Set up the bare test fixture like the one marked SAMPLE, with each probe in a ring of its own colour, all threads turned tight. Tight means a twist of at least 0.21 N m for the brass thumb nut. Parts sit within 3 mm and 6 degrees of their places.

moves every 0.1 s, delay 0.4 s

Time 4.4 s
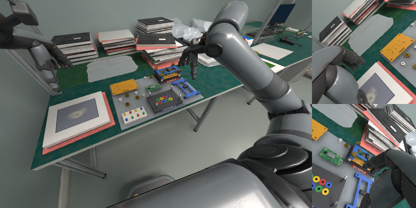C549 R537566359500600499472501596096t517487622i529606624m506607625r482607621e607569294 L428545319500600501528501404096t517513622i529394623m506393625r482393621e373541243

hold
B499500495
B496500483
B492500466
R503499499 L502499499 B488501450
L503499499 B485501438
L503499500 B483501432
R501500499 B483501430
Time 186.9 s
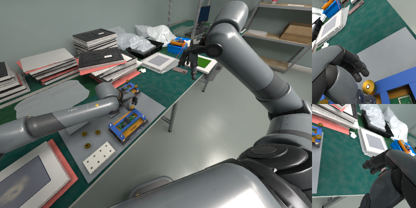C549 R537567359500600499472501596096t517487622i529606623m506607625r482607621e607569294 L462623355500600501454501411037t517480623i526426624m506427624r487459566e388565269

L500502500500505500500t500493500i499508500m500507500
L499500500500511500500t501495499i500500499m500500499r500500499
L500500500500517500500t502486495i500503498m500502498r500500497
L499500501500527500500t502478492i499509497m500507496
L499500501500535500500t502478492i499510497r500500497e505489509
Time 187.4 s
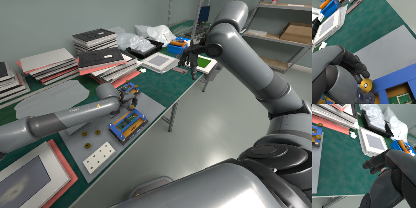C549 R537567359500600499472501596096t517487622i529606623m506607625r482607621e607569294 L462625355500600500452500412022t516473624i525434625m506435624r487459566e388565269

L500500501500540500500t501479493i499513497m500508498r500500497
L501499501500542500500i499515496m500507498
L502500500500543500500t498480493m500505498r500500497
L502500499500546500500i499517495
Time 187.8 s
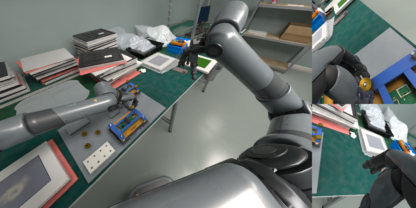C549 R537566359500600499472501596096t517487622i529606623m506607625r482607621e607569295 L462625355499600500427500432018t518469622i525433624m506437622r487459564e389560272

L502500497499542499500t494480493m500503499r500499497
L502500493498525500500t502481493i499516496
Lt504483494m500501500r500499498
R498497495 Lr500499498
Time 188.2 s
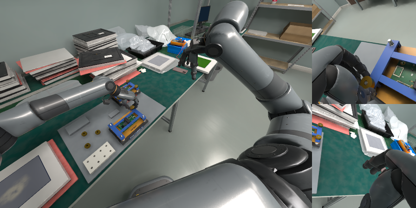C549 R537567359500600499472501596096t517487622i529606623m506607625r482607621e607569294 L462625356500600502401500485015t520467622i526430625m506441622r487459560e398563279

R497497496 L498500489
L498500489r500499499
hold
L498500489498509501500
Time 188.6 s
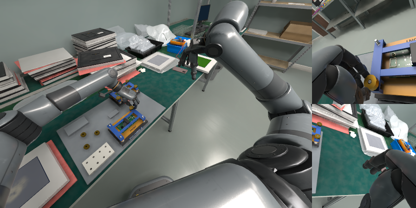C549 R537567359500600499472501596096t517487622i529606623m506607625r482607621e607568293 L462625356501600502401501514009t514463621i525431625m506444621r487458558e402564282

L498500489498527501500
L498500488498536502500
R500497495 L497500486497525502500t504482493i498518495m500504499
Lt504487495m500505499
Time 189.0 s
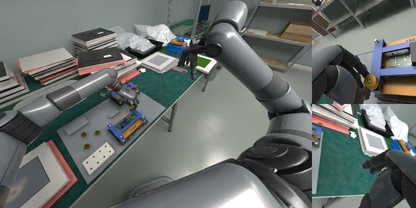C549 R536567359500600499472501596096t517487622i529606623m506607625r482607621e607568293 L462625356501600503401501515008t514462621i526431625m506444621r486457556e403564282

Lt504490496
R494497495 Lt505496499i499507498m500504499
L488501494t506499501i500505499m500503500
Lt506503503i500503500m500501501
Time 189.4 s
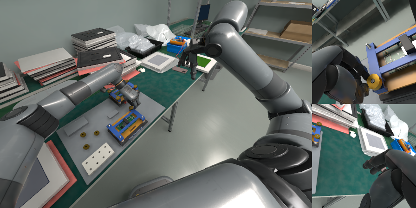C549 R536567359499600498472501596096t517487622i529606623m506607625r482607621e605568293 L463625356503600502412501547000t515454618i525439624m506445621r486457556e411564287

Lt504505502i500502499m500501500
R496497496 L488502494t502512503i500496500m500495500r500501503
Lt501522504i501489501m500488501r500502508
Lt502527505i501486501m500485501r500500507
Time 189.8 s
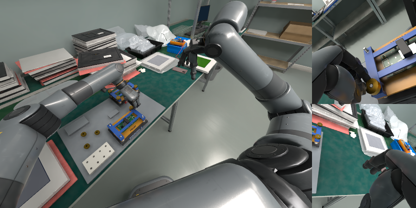C549 R536567359499600499472501596096t517487622i529606623m506607625r482607621e606568294 L464625355502600501413502549000t512452618i525441624m506443623r486457556e412564288

Lt504530506r500501506
R498499499 Lt506532505r500501504
Lt508535505
Lt510538505
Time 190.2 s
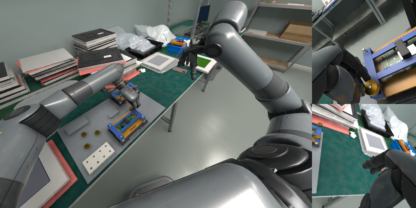C549 R536567359499600499472501596096t517487622i529606623m506607625r482607621e606568294 L464625355503600501413502550005t508455618i525434625m506434624r487459561e412565289

Lt512540504
Lt515532501
R499500500 L498497501t504496500
R504500500 L500486499500499501500t498484501e495489501
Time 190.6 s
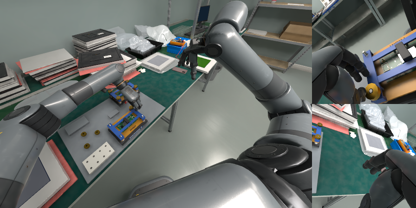C549 R536567359499600499472501596096t517487622i529606623m506607625r482607621e606568295 L465624354503600501414502550021t507464619i526426625m506426625r487460566e412564289

R505500499 L493479495500496501500t496482501e484488495
L475483486500490500500t497490500e465493480
L459492478500485500500t499495500e453496468
L452499475500483500500e452497460
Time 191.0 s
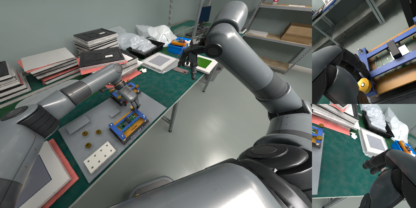C549 R537567359500600499472501596096t517487622i529606623m506607625r482607621e608569294 L462624354501600500413501549053t521495623i526426625m506426625r487460567e412563288

R498499500 L452503475500482500500e457498457
R499500501 L453505475500482500500e463497457
L455506475499483500500e469494457
L455508475499483499500e474492458
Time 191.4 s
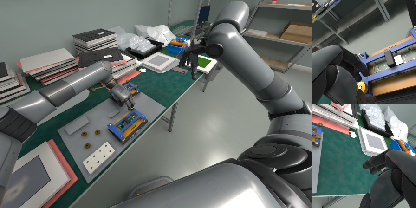C549 R537567359500600499472501596096t517487622i529606623m506607625r482607621e607569294 L450618348500600501406500534039t517481624i526426625m506426625r487460567e394560277

L455509475500483499500
L454510475500483500500
L455511476500484500500
L456513476500484500500
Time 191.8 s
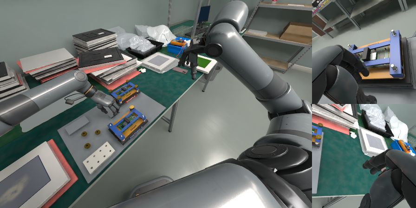C549 R537567359500600499472501596096t517487622i529606623m506607625r482607621e607569294 L430620338500600501400500508038t517481624i526426625m506426625r487460567e379558258

L458515477499484500500
L462517479499486500500e495491474
L469519483500489501500e497493481
L481519489500493501500
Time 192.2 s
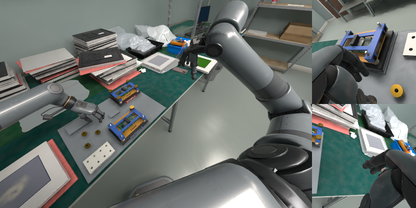C549 R537566359500600499472501596096t517487622i529606623m506607625r482607621e607569295 L410625328500600501401501483038t517481624i526426625m506426625r487460567e372555240

L492515495500497500500
L498508499500499500500
hold
hold
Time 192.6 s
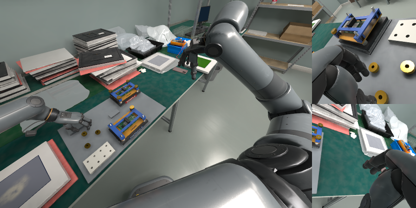C549 R537566359500600499472501596096t517487622i529606623m506607625r482607621e607569295 L395632320500600501406500465038t517481624i526426625m506426625r487460567e371553232

hold
hold
hold
hold
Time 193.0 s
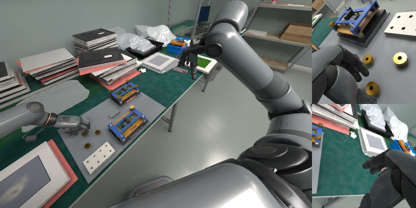C549 R537566359500600499472501596096t517487622i529606623m506607625r482607621e607569295 L394635319500600501407500463038t517481624i526426625m506426625r487460567e371553232

hold
L502505501
L503511502
L502513501
L500511500
hold
L500502500
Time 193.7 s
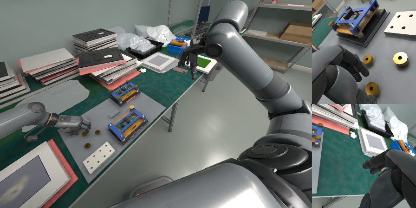C549 R537566359500600499472501596096t517487622i529606623m506607625r482607621e607569295 L395638320500600501407500463038t517481624i526426625m506426625r487460567e371555233

hold
hold
Lt500497500i500503500m500503500
Lt500495500i499505500m500505500
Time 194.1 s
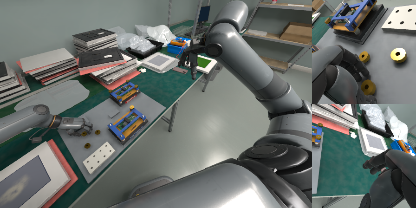C549 R537566359500600499472501596096t517487622i529606623m506607625r482607621e607569295 L395641320500600501407500463038t517481624i526426625m506426625r487460567e371556234

Lt500495500i500505500m500505500
Lt500495500i499505500m500505500
Lt500495500i499505500m500505500
Lt500495500i499506500m500505500
Lt500495500i499506500m500505500
Lt500500499i500500499m500505500
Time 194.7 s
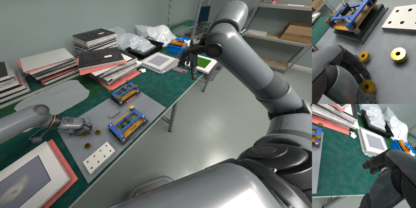C549 R537566359500600499472501596096t517487622i529606623m506607625r482607621e607569295 L395641320500600501407500463029t517476624i526431625m506431625r487460567e371556234

Li500500499m500505500
Lm500505500
Lt500497500i500501500m500500499
Lt500492499i500503500m500501499r500500499
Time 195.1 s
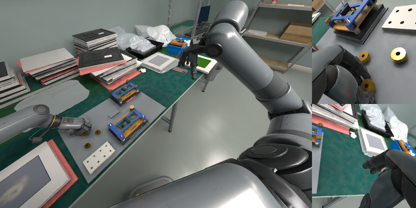C549 R537566359500600499472501596096t517487622i529606623m506607625r482607621e607569295 L395641320500600501407500463021t516473624i525435625m506437625r487460567e371556234

Lt501489498i500504499m500502498r500500497
Lt501492498
L500498500r500500497
L502488500500499500500i500505499r500500497
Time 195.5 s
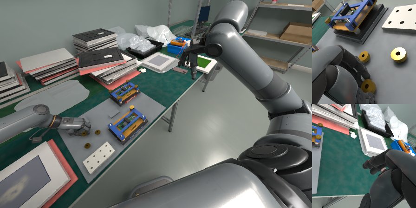C549 R537566359500600499472501596096t517487622i529606623m506607625r482607621e607569294 L395641320500600501407500463021t517474624i525434625m506439625r487460567e371556234

L506476501500497500500t501492498r500500497
L518468505500492500500m500503499r500500497
L531466508500486500500r500500497
L540469510500481500500t501491498m500504499
